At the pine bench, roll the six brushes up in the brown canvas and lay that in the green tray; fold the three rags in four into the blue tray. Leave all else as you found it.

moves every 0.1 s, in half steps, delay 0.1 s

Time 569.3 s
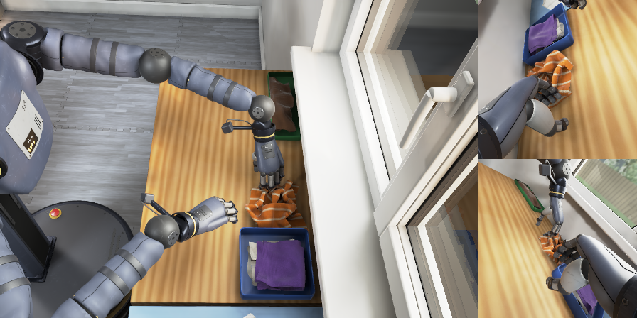C553 R496747385524595520572469562042t515519624i521575626m504575626r487576622l472578609e419706296 L528764430496599511469488594042t514481624i521425625m504425625r487424622l473423609e452702474

L500510502
L498508504
R500500502
L500502502500500500500m501499500
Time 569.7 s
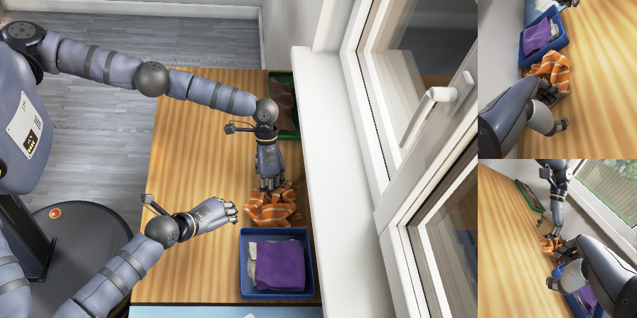C553 R496747385524595521572469562042t515519624i521575626m504575626r487576622l472578609e419706296 L528765429497599512475488596042t514481624i521425625m504425625r487424622l473423609e451701463

hold
hold
hold
Li500499501
L500502500m499500501
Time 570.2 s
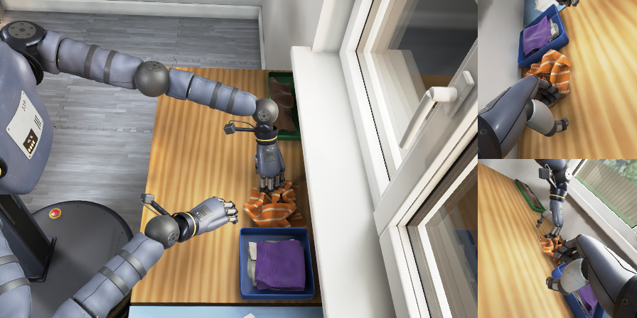C553 R496747385524595520572469562042t515519624i521575626m504575626r487576622l472578609e419706296 L528765430497599512475488596042t514481624i521425625m505424625r487424622l473423609e451701464

L500504500
L500506500500500500500
L500508500498500500500
L498508502m500499500
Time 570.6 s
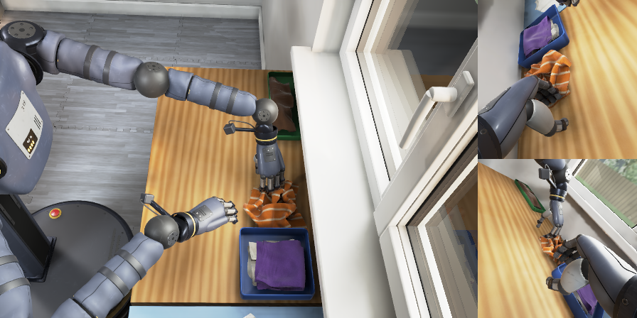C553 R496747385524595521572469562042t515519624i521575626m504575626r487576622l472578609e419706296 L528765429497599511474489596041t514481624i521426626m504425626r487424622l473423609e451701463

L498506502500500500500
L495506507i500497500
L487506511
L480506518500502500500
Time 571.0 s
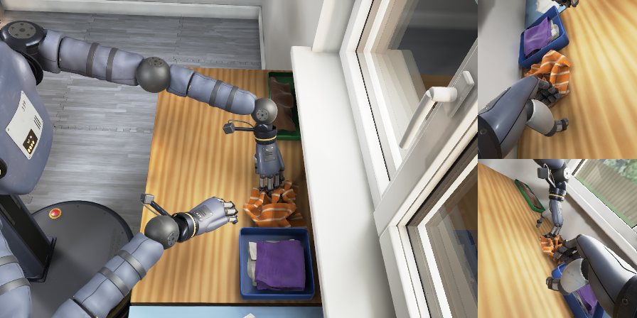C553 R496747385524595521572469562042t515519624i521575626m504575626r487576622l472578609e419706296 L527765430497599510474490596042t514481624i521425626m504425625r487424622l473423609e451702469

L473506525
L469504528500502500500
L467504530
L469504530500504502500
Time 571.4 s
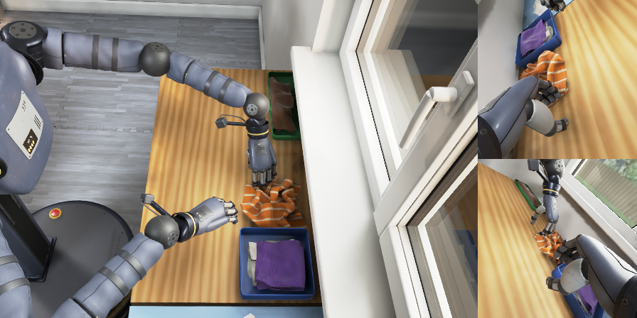C553 R496747385524595521572469562042t515519624i521575626m504575626r487576622l472578609e418706296 L522765435498600509476490597043t514481624i521423626m504424626r487424622l473423609e450704486

L467504530i501501500
L467502528i501502500
L467502530502502500500m501500499
L469504530500504500500
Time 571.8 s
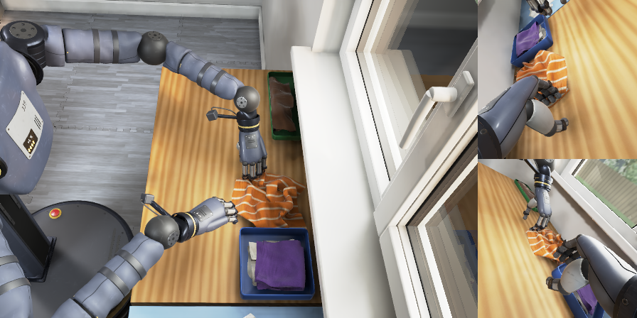C553 R496747385524595521572469562042t515519624i521575626m504575626r487576622l472578609e419706296 L515765441498600509477490597043t514481624i522424626m504424626r487424622l473423609e447705499

L469502528
L469502528500502502500
L469502528i499501500m499500501
L467502528500504500500
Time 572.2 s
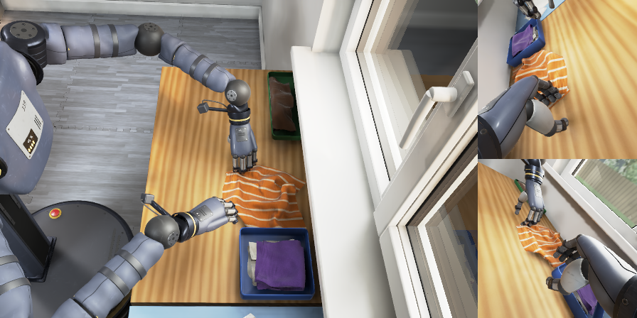C553 R496747385524595521572469562042t515519624i521575626m504575626r487576622l472578609e419706296 L508766447498600509479491597042t514481624i522424625m505424625r487424622l473423609e443705509

L467502530
L469502530
L471502527500502502500
L469502528500504502500
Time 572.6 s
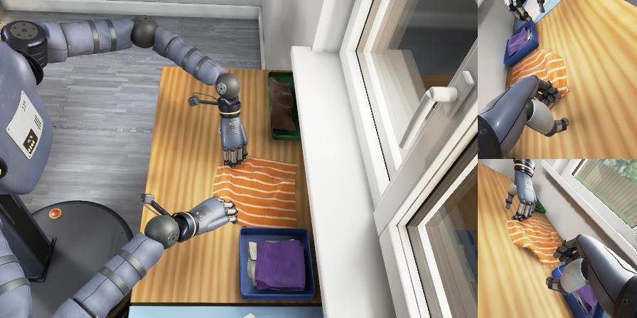C553 R496747385524595521572469562042t515519624i521575626m504575626r487576622l472578609e419706296 L501766453499600509481491598042t514481624i521425625m504424625r487424622l473423609e438706518

L469502528m501500500
L469502528500502500500
L469502528500502500500i501500500
L469502528
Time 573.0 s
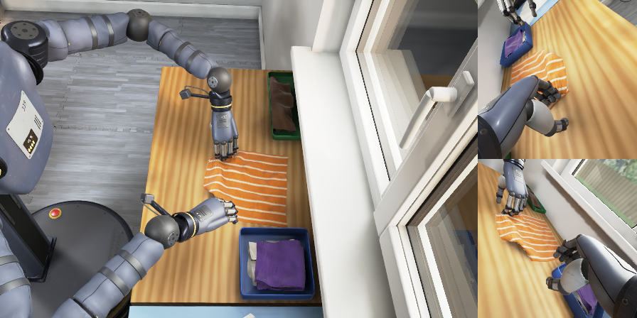C553 R496747385524595521572469562042t515519624i521575626m504575626r487576622l472578609e419706296 L495766459499600509483491598042t514481624i521425625m504424625r487424622l473423609e433706525

L471502527500502500500
L476502523500504500500
L484504516
L489504509m499501499
